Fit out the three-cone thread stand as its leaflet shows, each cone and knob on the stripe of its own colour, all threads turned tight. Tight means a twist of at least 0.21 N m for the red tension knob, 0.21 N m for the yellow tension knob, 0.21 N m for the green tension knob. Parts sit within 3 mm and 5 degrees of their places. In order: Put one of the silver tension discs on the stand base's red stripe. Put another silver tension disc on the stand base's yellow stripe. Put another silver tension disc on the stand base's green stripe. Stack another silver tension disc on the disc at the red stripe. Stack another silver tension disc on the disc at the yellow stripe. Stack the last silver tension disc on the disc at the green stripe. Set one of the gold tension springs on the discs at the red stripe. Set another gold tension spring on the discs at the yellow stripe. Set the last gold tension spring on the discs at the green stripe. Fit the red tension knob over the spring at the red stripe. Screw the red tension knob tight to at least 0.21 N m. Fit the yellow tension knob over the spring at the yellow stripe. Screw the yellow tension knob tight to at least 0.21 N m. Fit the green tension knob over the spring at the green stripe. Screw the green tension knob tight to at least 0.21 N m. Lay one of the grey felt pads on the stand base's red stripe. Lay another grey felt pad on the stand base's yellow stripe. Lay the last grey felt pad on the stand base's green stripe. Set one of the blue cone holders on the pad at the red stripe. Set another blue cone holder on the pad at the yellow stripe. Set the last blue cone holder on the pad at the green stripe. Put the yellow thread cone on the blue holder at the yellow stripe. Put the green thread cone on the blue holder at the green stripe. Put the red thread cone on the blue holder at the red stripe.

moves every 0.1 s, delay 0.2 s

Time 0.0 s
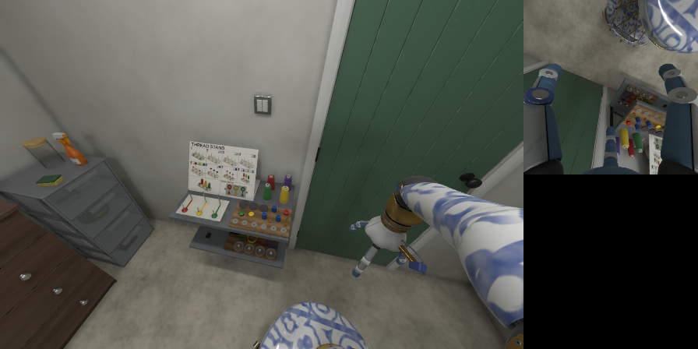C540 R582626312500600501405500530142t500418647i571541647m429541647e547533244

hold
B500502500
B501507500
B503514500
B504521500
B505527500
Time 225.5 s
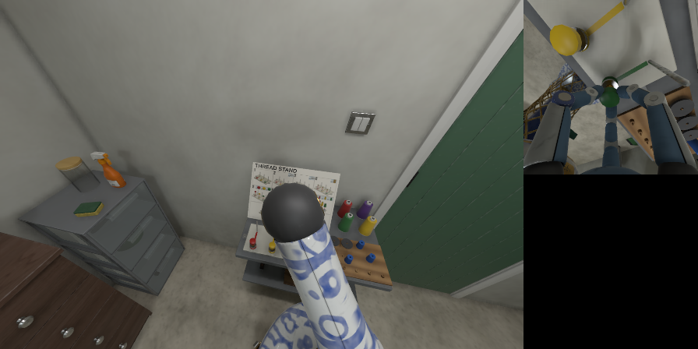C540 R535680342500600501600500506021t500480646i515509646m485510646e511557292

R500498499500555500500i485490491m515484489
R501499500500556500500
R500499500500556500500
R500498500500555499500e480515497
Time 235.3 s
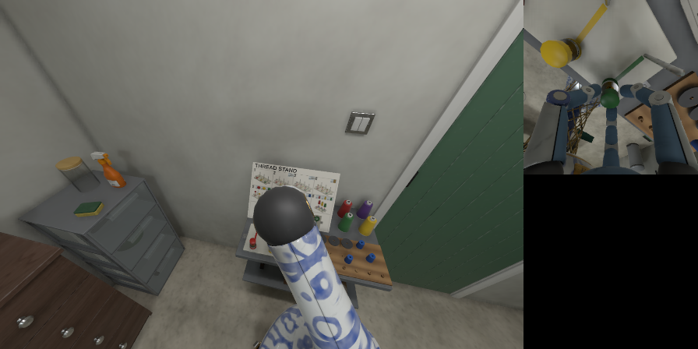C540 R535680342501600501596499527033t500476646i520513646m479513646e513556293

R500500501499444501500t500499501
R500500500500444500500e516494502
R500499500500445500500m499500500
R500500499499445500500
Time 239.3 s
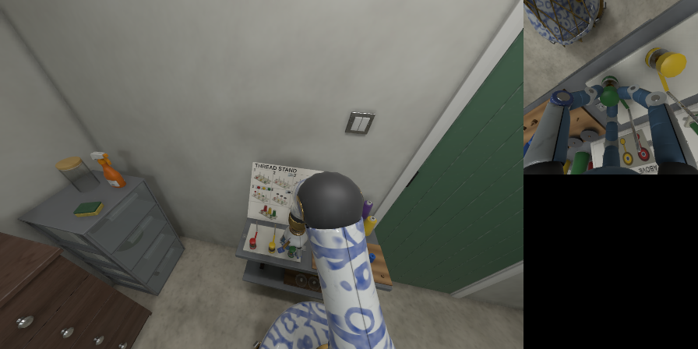C540 R535680342500600501495499600021t500479646i515510644m487510646e526552295

R498499499500555500500
R498499499500555500500
R498499500500555500500
R498499500500555500500i485488491m520483485
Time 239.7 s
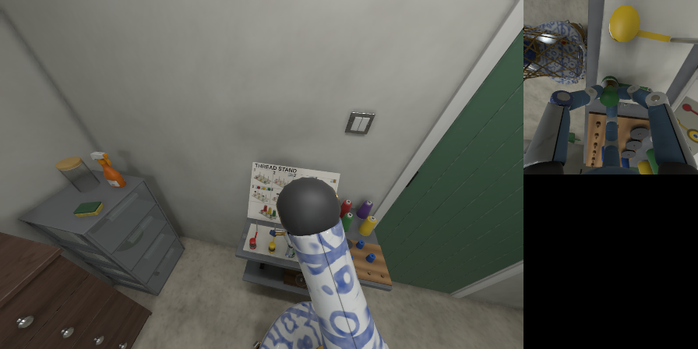C540 R535680342500600500570500571021t500480646i515510644m487510646e518554294

R498499501501556500500e477509496
R498499501501556500500
R498499502501555500500
R498499502500555500500
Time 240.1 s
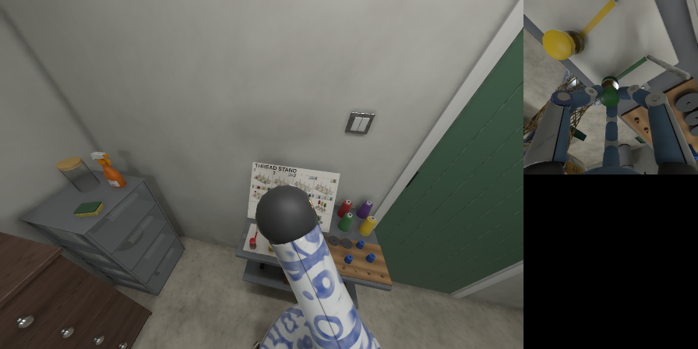C540 R535681342500600500600500495021t500480646i515510645m487510646e509558293

R498498502500556499500
R499498503501556499500e479514496
R500499503501555500500
R500499503501555500500t500516492i485486490m520481485
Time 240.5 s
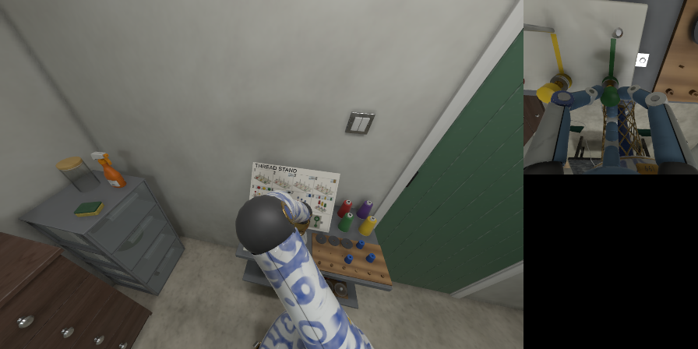C540 R535680342500600500564500423021t500480646i515511645m487511647e501563292

R500498503500552500500e483515498
R501498503500533499500
Ri484487489m520480484
R501498503501502500500
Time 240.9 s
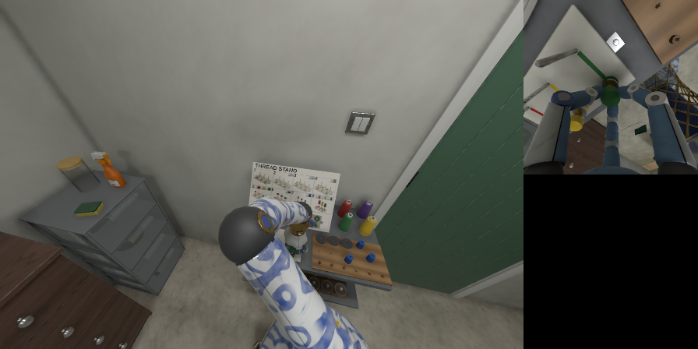C540 R534680342500600500500500400021t500480646i516510645m487511646e495569291

hold
hold
R503499504500499500500t500512494i487491492m516487489
R504499504500498500500t500504498i495497498m505494497
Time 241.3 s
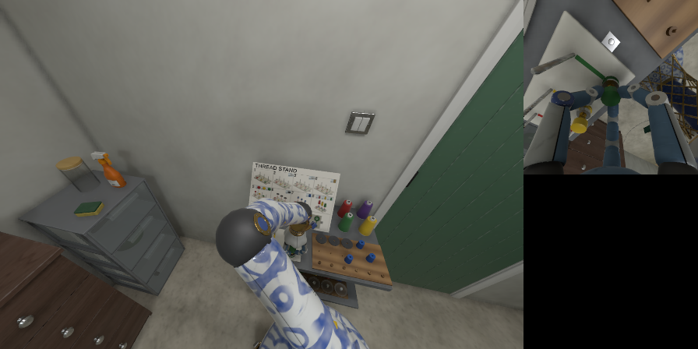C540 R534680342500600501498501400021t500480646i517510645m488511646e495569291

R503499504500496499500t500499500i501500500m499500500
R503499503500491499500t500498500
R502500502500474500500t500497500i502499500m500499499
R501501501500456500500t500496501i502500500m500498499
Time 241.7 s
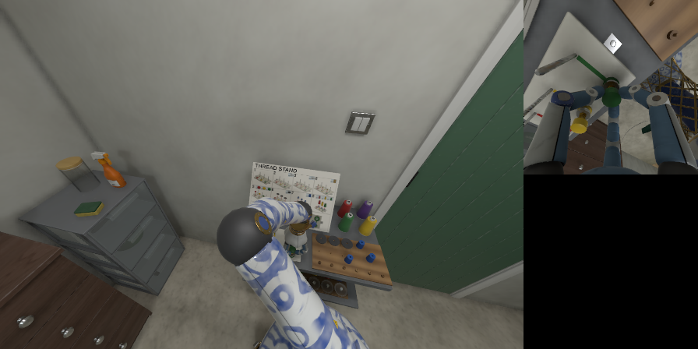C540 R535680343500600500505500400026t500480646i517512646m484515648e495569291

R501500500500448500500i503500500m500499499
R501500499500446500500m502499498e516488502
R502500499499445500500i501500500
R502500500499445500500i499500500m505500498
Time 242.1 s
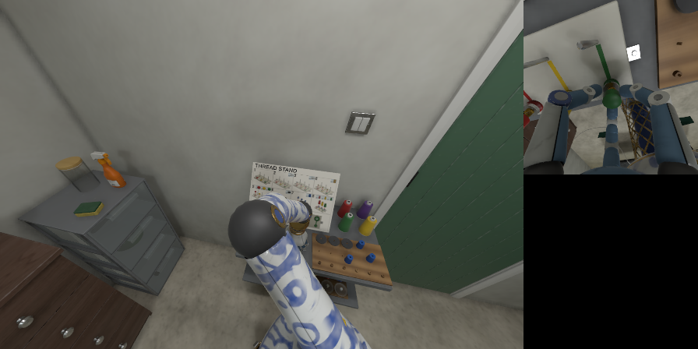C540 R535680343500600501568501426031t500476646i520512646m480514648e502563292

R500500500500446500500
R500500500500447500500m504500499
R500500500499447500500
R500500500499447500500e517492503
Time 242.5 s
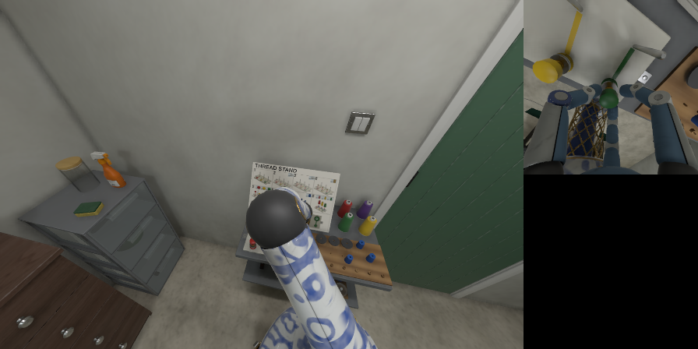C540 R535680343500600501600500498030t500476646i519512646m483514646e510558293

R500500500500447501500m500499500
R499500499500447501500t500500499
R500499500500447500500m499499500
R500499500499447500500e515496502
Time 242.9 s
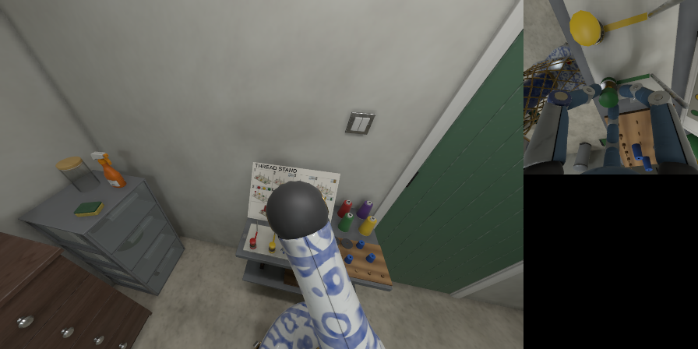C540 R535681343500600501571499570029t500476646i519512646m484514646e518555294

R500500500499447500500m499500500
R500500500500447501500
R500500500500448501500t500501500
R500500500500448500500
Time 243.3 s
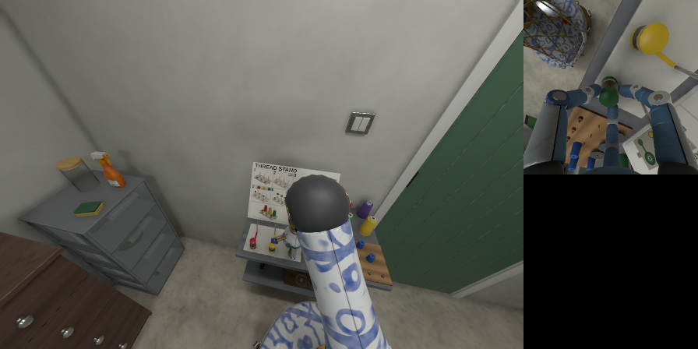C540 R535680343500600501499499600030t500476646i519512646m484514646e526552295

R499500500500447500500t500500501i501500500m496501500
R500499500499447500500e513498502
R500499500499447500500
R499500500500451500500t500499500i501500501m498500501
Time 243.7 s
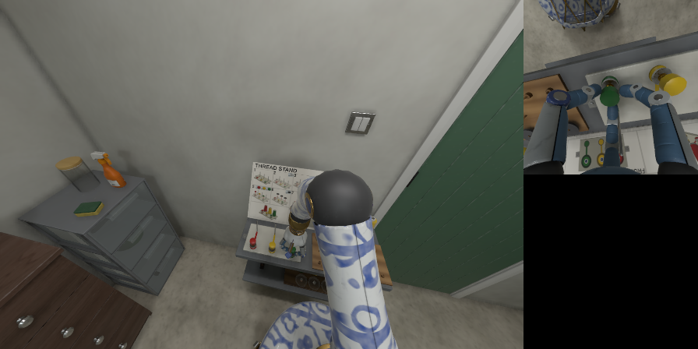C540 R535680343500600501428500569031t500476646i520512646m481514646e533551296

R500500499500470500500i502500501m498499501
R500500499500489500500
R500500500i501500500m499499500
hold
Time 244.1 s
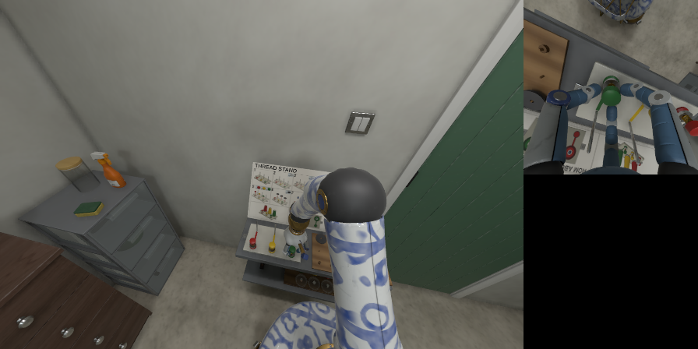C540 R535680343501600501404500529034t500475646i521512647m478514647e537551296

Rt500503500i497499500m503498500
R500500500500502500500t500505500i496498500m505497500
R500500500500503500500i496498500
R500499500500505500500t500505500i499500500m505497500
R500499500500511500500t500499500m505497500
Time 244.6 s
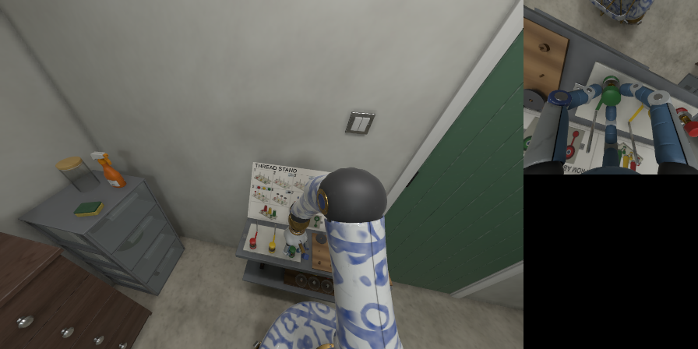C540 R535680343501600501405500530029t500478647i520511647m481512647e537551296

R500500500500527500500m505497500
R500500500500544500500i500500499m505496499
R500500500500552500500t500506498i493496497m505496497
R501500499500553500500t500514495i485491493m513491492e481503498
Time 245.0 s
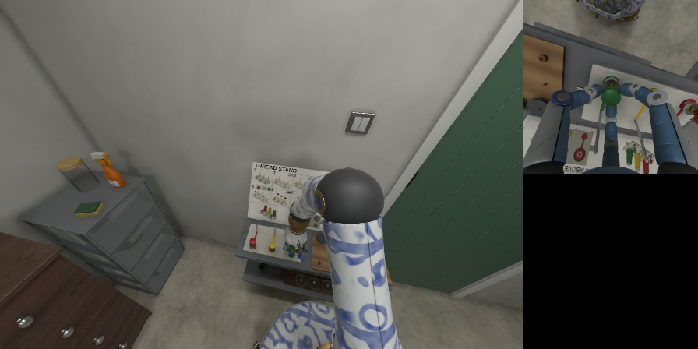C540 R535680343500600501418500557026t500477647i520512647m486510647e534551296

R501500499500552500500t500521491i478488488m519485486
R499500499500553500500t500521490i477488487m519483485
R499500499500553500500
R498499500500553500500m518483486
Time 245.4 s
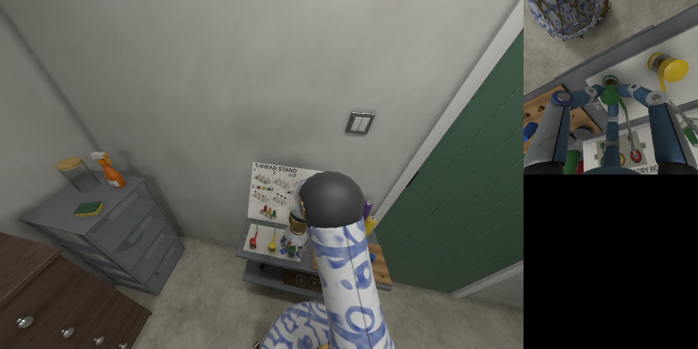C540 R535680343500600500482500598022t500479647i518509646m489511646e526552295

R498499500501554499500i477489487
R498499501501551499500i476490487m516482487
R499499501500539500500i478493488m515479486
R500499501500526500500i478496489m513476487e489504498
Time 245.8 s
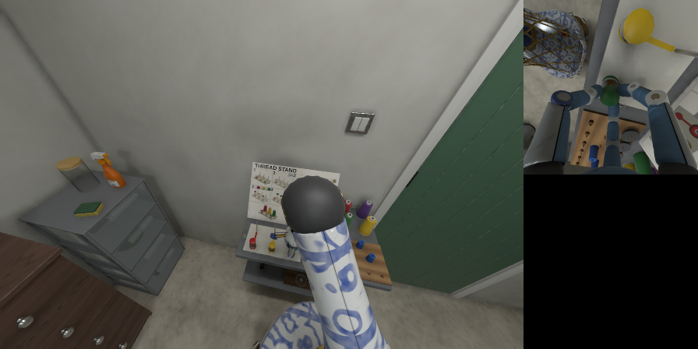C540 R535681342500600501558499582021t500479647i518506645m491513646e519554294

R500499501501519500500
R499499501501518500500i477499489m510473487
R500500500500495500500
Ri476501489m509471487
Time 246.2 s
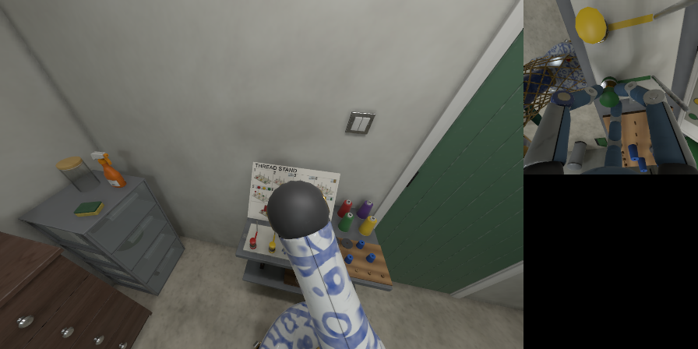C540 R535680342500600500584500554021t500479647i518504645m493515645e516556294

hold
Rm510471486
hold
R500500500500503500500t501522489i478496489m512469484
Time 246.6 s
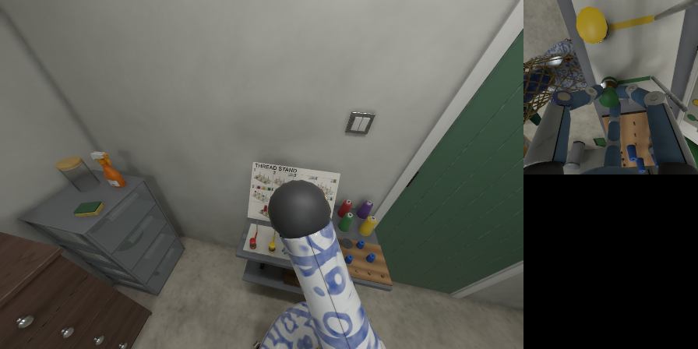C540 R535680342500600500579500561020t500479647i515508645m491514646e517555294

R500500500500510500500
R500500500500516500500
R500500500500518500500
R500500500500498500500i478497489
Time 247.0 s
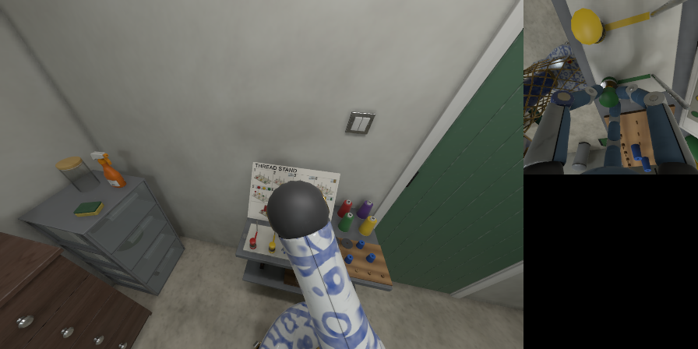C540 R535680342500600500586500551020t500479647i514508645m491514646e516556294

hold
hold
hold
hold
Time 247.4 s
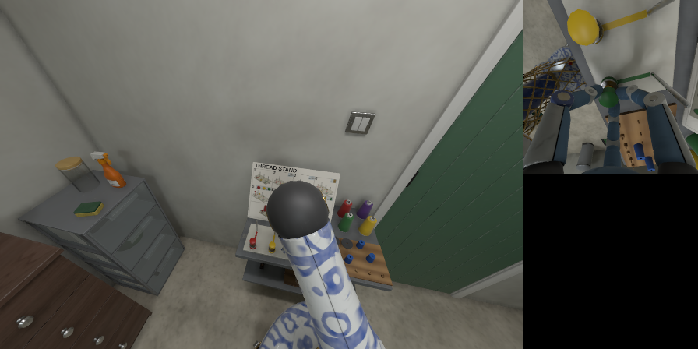C540 R535680343500600500585500553020t500479647i513509645m490513646e516556294

R500500499500521500500
R500500499500541499500i481496490
R500500500500549499500
R500500501501548499500m511471485
R500500501501537500500e485508498
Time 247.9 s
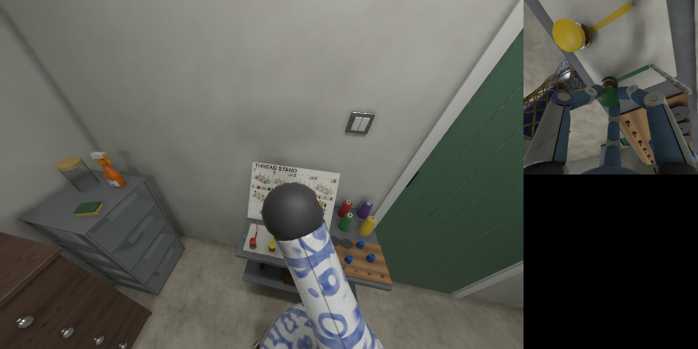C540 R535680342500600499598500518020t500479647i514509645m491513646e512558294

R499500499500524500500i482501492
R499500498500518500500
R499499498500517500500t501521489i482504492
R499499498500517499500
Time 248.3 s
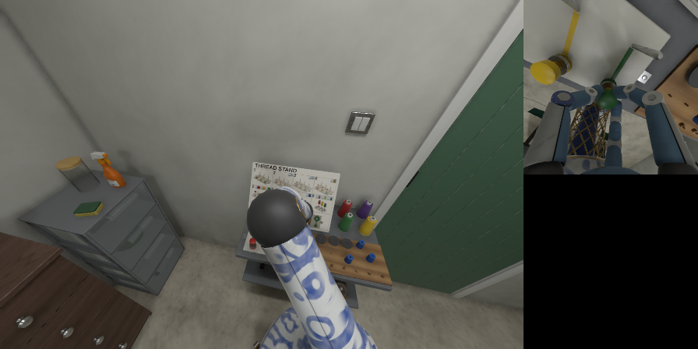C540 R535681343500600500596500471018t500480646i513505644m493516645e507560293

R499499499500517499500i481506492
R499499500500517500500i486498493m505469487
R499499500500517500500
R497499498500517500500t501522488i490496494
